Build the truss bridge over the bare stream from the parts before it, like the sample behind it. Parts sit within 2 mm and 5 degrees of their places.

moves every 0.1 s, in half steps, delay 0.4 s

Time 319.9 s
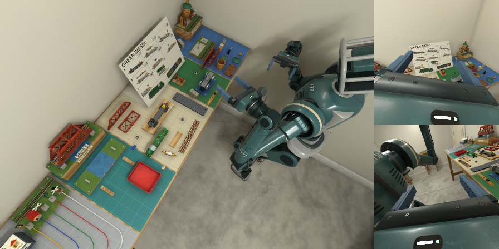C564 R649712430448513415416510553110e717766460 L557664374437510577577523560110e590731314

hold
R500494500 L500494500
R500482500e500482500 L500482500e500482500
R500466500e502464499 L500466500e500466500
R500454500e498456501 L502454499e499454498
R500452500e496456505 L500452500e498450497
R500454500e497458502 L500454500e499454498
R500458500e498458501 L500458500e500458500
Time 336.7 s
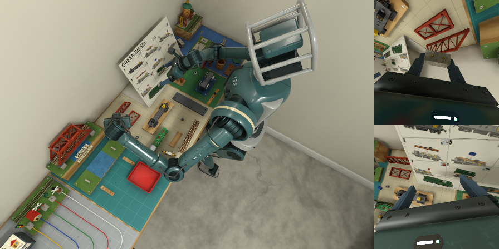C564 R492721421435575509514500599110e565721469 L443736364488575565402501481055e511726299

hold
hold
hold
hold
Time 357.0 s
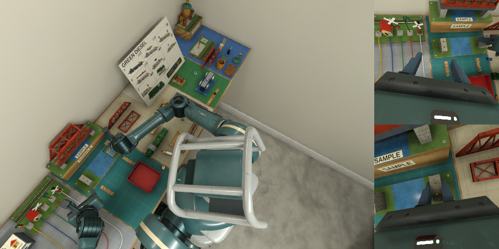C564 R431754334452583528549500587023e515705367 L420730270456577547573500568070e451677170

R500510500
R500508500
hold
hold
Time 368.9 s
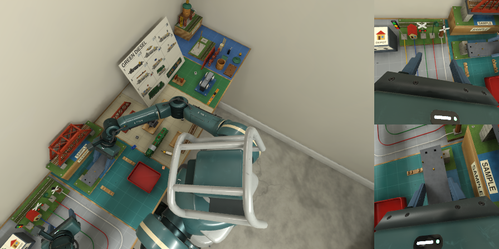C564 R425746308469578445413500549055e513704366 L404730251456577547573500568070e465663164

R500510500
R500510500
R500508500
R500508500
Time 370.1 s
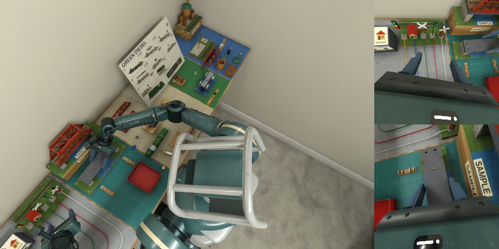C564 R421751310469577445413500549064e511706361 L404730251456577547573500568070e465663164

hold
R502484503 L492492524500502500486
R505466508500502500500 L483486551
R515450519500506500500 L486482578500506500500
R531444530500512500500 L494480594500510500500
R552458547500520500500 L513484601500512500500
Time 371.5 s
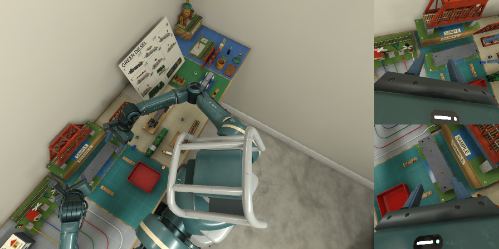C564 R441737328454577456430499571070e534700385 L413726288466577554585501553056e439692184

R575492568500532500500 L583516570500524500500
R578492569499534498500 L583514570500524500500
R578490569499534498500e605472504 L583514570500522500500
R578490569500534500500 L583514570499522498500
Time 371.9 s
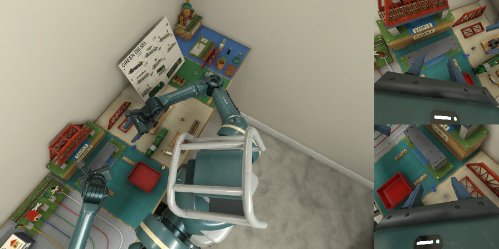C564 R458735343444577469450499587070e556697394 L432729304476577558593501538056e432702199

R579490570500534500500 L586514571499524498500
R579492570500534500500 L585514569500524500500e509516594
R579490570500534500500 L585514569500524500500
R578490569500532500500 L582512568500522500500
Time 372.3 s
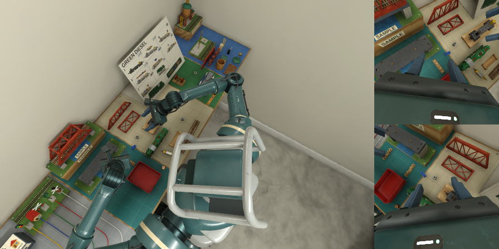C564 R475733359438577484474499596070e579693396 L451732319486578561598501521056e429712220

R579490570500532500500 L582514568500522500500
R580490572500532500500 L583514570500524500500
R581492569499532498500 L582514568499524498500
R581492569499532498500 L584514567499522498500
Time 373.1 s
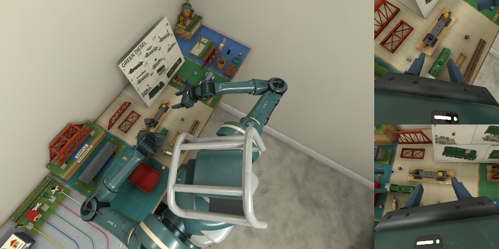C564 R511728390438576516525500597070e621680380 L489738350509579561599500484056e438719261

R537516531500514500500 L599530512500518500500
R517512515502508499500 L593534485499514498500
R505504504 L581534467499510498500
L560526461500506500500
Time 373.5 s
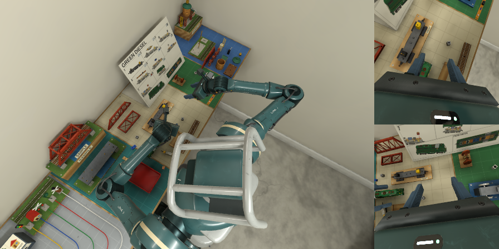C564 R528727405443576530546500589070e632675369 L508742364519579558595500468056e450719278

L539518468500504500500
L518510484
hold
hold
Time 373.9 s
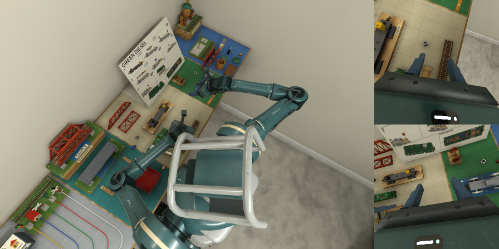C564 R533730409445576534552500585070e634674366 L529749362526580555591500458056e459722283

hold
L502516506500500500490
L508532512
L510540512
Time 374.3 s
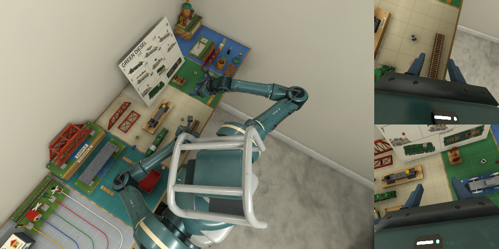C564 R533730409445576534552500585070e634674366 L534751358527580554590500456056e461725283

L509540513
L505534508
L502526503
L500516500
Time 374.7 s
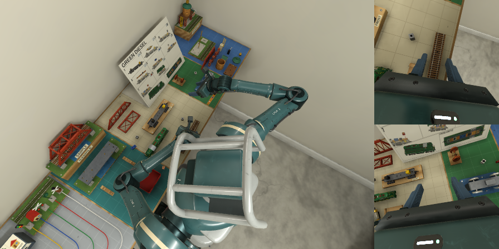C564 R533730409445576534552500585070e634674366 L535756359527580554590500456046e462726283

hold
hold
L500500500
L500500500500500500480
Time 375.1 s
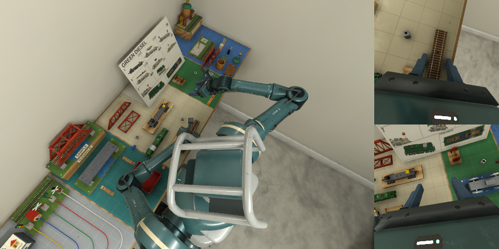C564 R533730409445576534552500585070e634674366 L536763361527580554590500456046e465728282

hold
hold
hold
L500498500
L500484500
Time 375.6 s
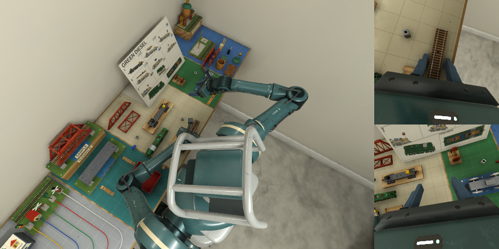C564 R533730409445576534552500585070e634674366 L536763361527579554590500456037e465729282

L500468500500500500493
L500458500500500500504
L501452502
L501460502
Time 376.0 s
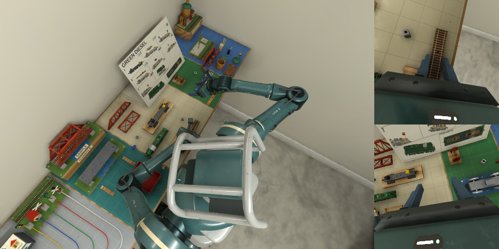C564 R533730409445576534552500585070e634674366 L536762361527580554590500456031e465729282

L502472499
L500484500
hold
hold
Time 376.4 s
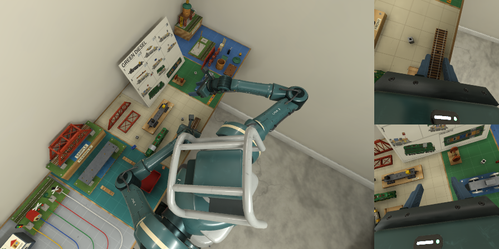C564 R533730409445576534552500585070e634674366 L536753361527579555590500456031e464725284

hold
L480492491
L455482482
L432474472500502500500
L420472468
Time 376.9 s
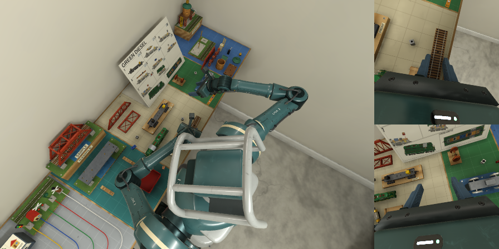C564 R533730409445576534552500585070e634674366 L536750361527579554590500456031e464724286

L412474467500502500500
L408476464
L408480464
L405484464500502500500
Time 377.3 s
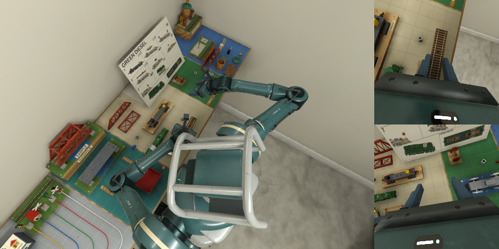C564 R533730409445576534552500585070e634674366 L527747357527579554590500456031e456722281

L408486464
L407488463
L405492464499502498500
L405494464
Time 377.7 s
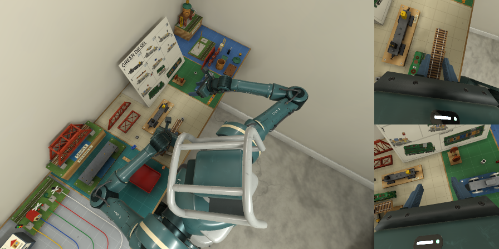C564 R533730409445576534552500585070e634674366 L507741350528579554589500455031e442719267

L405494464500502500500
L405492464
L407492463
L408494464
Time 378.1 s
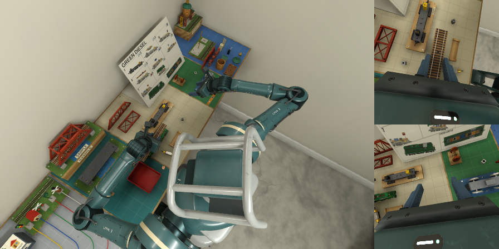C564 R533730409445576534552500585070e634674366 L486739342529579554588499453031e432715250

L405498464500502500500
L405502464
L408508464
L408514464498502501500
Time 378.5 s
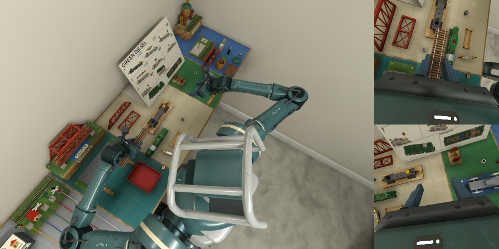C564 R533730409445576534552500585070e634674366 L465737333530579554588499452031e428711233

L411520465
L420524468
L445528478
L473530491
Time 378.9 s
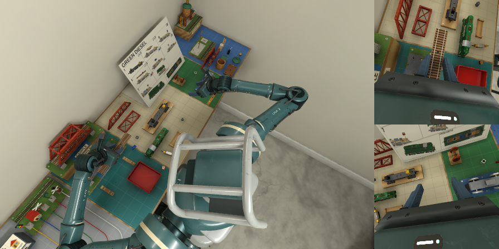C564 R533730409445576534552500585070e634674366 L444738326530579554588499452031e427708222

L491520497500500500500
hold
hold
hold
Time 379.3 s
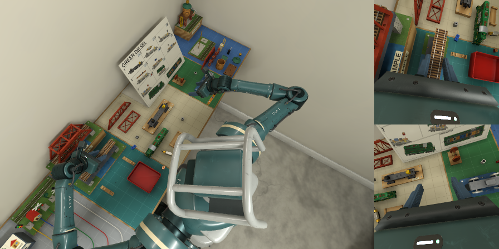C564 R533730409445576534552500585070e634674366 L427743319531579553587499451031e428708217

hold
L502506499
L502510499499502503500
L502512499
L502510499
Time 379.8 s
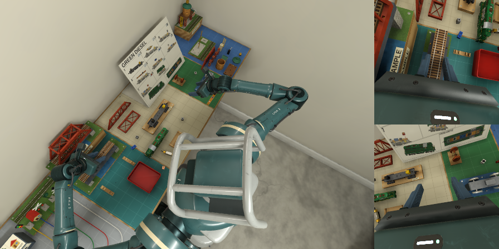C564 R533730409445576534552500585070e634674366 L426745318531579553587499451031e428709217

L500510500
L500510500
L500510500
L500508500
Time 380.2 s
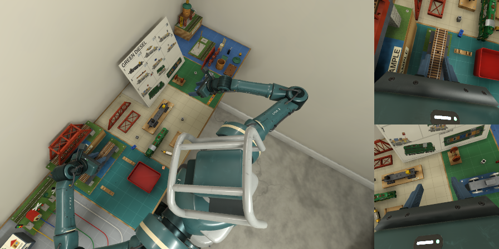C564 R533730409445576534552500585070e634674366 L426747318531580552587500450031e428709217

hold
hold
L500502500500500500515
L500500500
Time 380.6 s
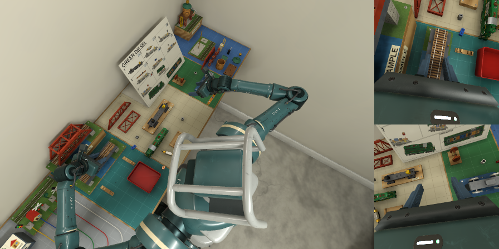C564 R533730409445576534552500585070e634674366 L426750318531580552587500450031e429710217

hold
hold
hold
hold
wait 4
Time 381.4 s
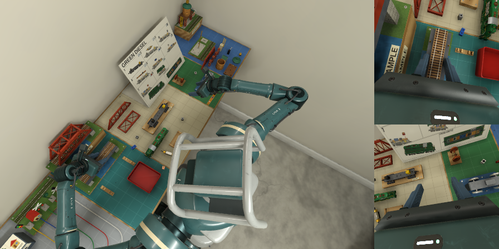C564 R533730409445576534552500585070e634674366 L426750318531579552587500450043e429710217

L499484498
L497468495
L497460495
L498460494
L498466497
L500478500
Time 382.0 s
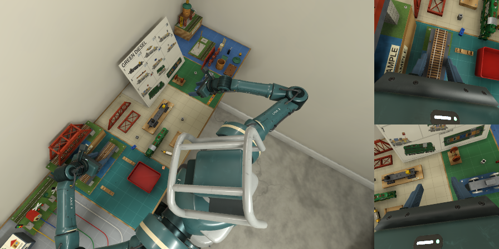C564 R533730409445576534552500585070e634674366 L426748318531579552587500450046e429710217

L501488502
hold
hold
hold
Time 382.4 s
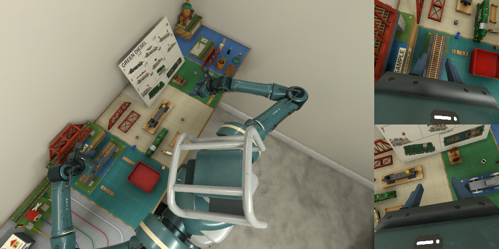C564 R533730409445576534552500585070e634674366 L425740317530580552587500450046e428706216

B501498500
B503491500
B506483500
B508476500
B509473500
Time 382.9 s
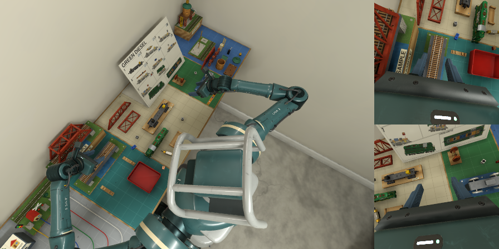C564 R533730409445576534552500585070e634674366 L425738317531580552587500450046e427706216

L500500500 B509474500
B507478500
B505486500
B502495500
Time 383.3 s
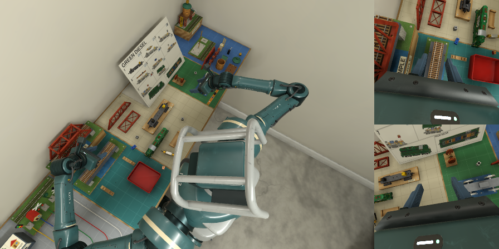C564 R536729415445576534552499585070e636674373 L428738324531579552587500450046e430706223

hold
hold
hold
hold
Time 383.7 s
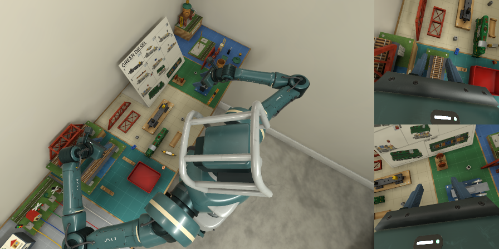C564 R539730425445576534552500585070e640674382 L431738334530580552587500450046e433706232

hold
hold
Le498490497
Le492472495
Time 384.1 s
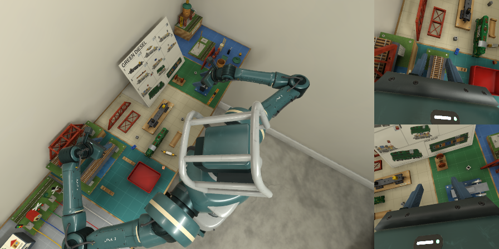C564 R539730425445576534552500585070e640674382 L431738333531580552587500450046e433706232

Le490460492
Le490456492
Le491454497
Le493460497
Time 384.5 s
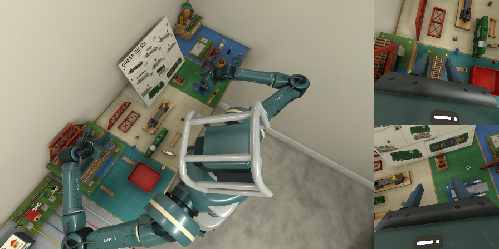C564 R539729425445576534552500585070e640674382 L431739333531580552586500450046e433705232

Le494462499
Le494456502
Le496458500
Le497460502
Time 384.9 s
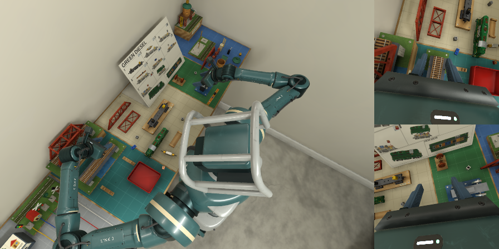C564 R539730425445576534552500585070e640674382 L431738333530580552587500450046e431696231

Le496462505
Re500496500 Le499464506
hold
hold
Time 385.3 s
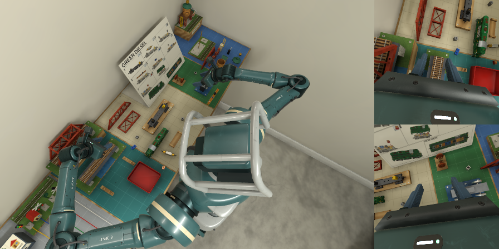C564 R539730425445576534552500585070e640674382 L431738333530580552587500450046e430687231

L504498502500500500486
L523494509
L542488521498500501500
L552486543495500503500e494474539
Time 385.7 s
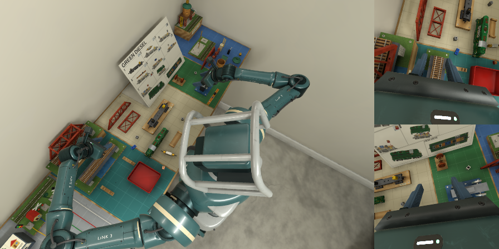C564 R539730425445576534552500585070e640674382 L431738333530580552587500450046e429680232

L551486567494498502500e493468574
L532492586494498502500e495480591
L511500595493500504500
L495506599495500503500
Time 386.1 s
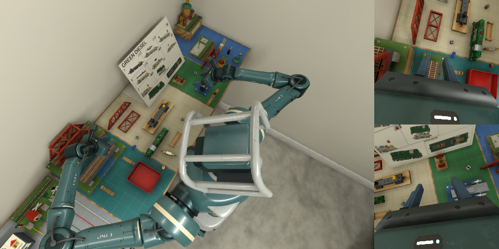C564 R539730425445576534552499585070e640674382 L437737336530580552587500450032e429679233

L481512596495498503500
L469514589
L462514577498500501500
L463514557498500501500
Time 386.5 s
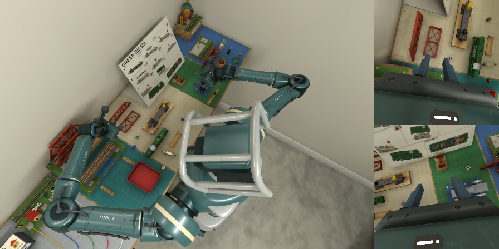C564 R539729425445576534552499585070e640674382 L443736356528584547587500450032e428674253

L473510539499498503500
L486506519
L494502506
L497500499500500500500
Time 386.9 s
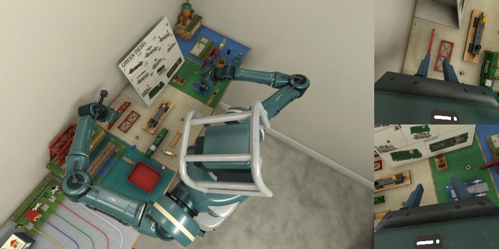C564 R539730425445576534552499585070e640674382 L437739375527585545587499451032e433679274

hold
hold
L509516513500500500490
L515532526
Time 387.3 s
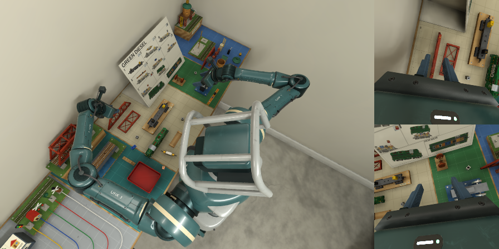C564 R539730425445576534552500585070e640674382 L434740378525586545587500451032e436681281

L514540525498502501500
L508542516
L504540507
L501534502
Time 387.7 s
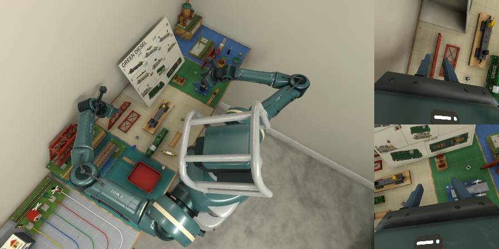C564 R539729425445576534552499585070e640674382 L435742380526586545587499451027e436682282

L499520498
hold
hold
L500498500500500500478
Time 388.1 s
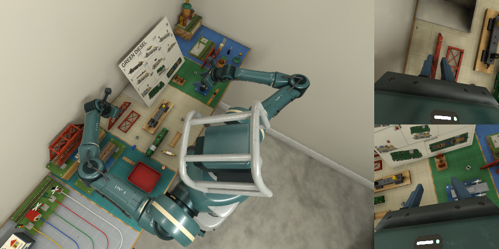C564 R539730425445576534552500585070e640674382 L437751383526586544587499450022e439687287

hold
hold
L500500500
hold
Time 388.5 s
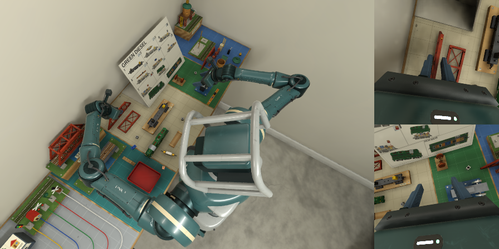C564 R539730425445576534552500585070e640674382 L437753383526586544587500450022e439688287

hold
L500498500
L500484500
L500468500
L500456500
L500454500
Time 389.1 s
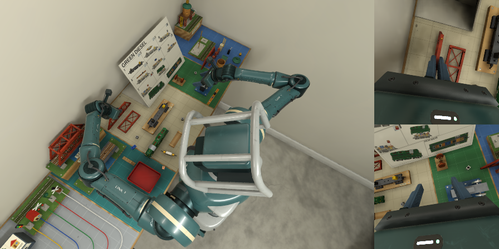C564 R539730425445576534552500585070e640674382 L437752383526586544587500450006e439688287

L500460500
L500474500
L500486500
hold
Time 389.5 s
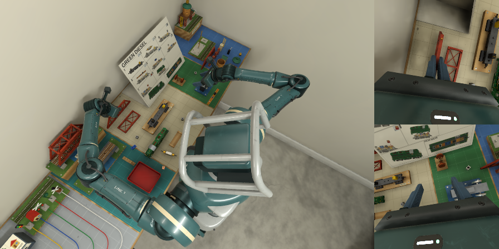C564 R539730425445576534552500585070e640674382 L437746383526586544587500450006e439685286

hold
hold
L522492486e491480482
L544484469
